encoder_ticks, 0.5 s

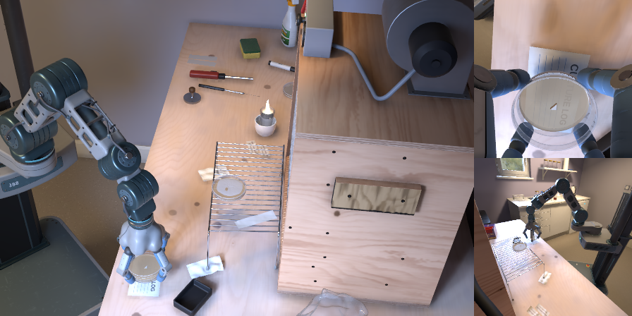R joints -15 3 32 103 0 45 -1, 611 122 39, 0 0 -100, 98 22 0, 81, tips 0 -49 157, 51 0 158, 0 51 157, -49 0 157. Torso joints 540. Camera 1534 -392 1302, -57 49 -66, 63 77 3
1878,2086,2410,3217,2049,2564,2034,81,0,-49,157,51,0,158,0,51,157,-49,0,157,540

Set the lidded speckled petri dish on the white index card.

1879,2085,2439,3219,2049,2532,2034,66,0,-47,157,49,0,157,0,48,157,-46,0,157,540
